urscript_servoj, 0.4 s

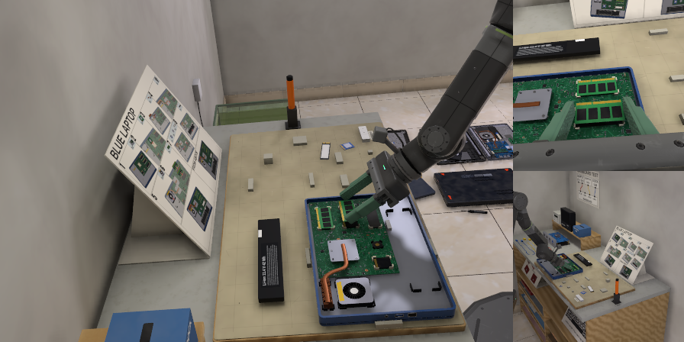R joints -48 40 104 55 -21 141, 489 328 63, 70 34 -63, 44 -90 0, 66. Torso joints 473. Base. Camera 226 1138 724, 42 -72 -55, -89 -44 -10
servoj([-0.8435, 0.6962, 1.8092, 0.9605, -0.3667, 2.4677])
rq_move(102)
set_torso([0.473])
set_base([0.000, 0.000, 0.0000])

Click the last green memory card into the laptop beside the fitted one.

servoj([-0.8555, 0.7254, 1.8183, 0.8919, -0.3906, 2.5441])
rq_move(124)
set_base([0.000, 0.000, -0.0001])
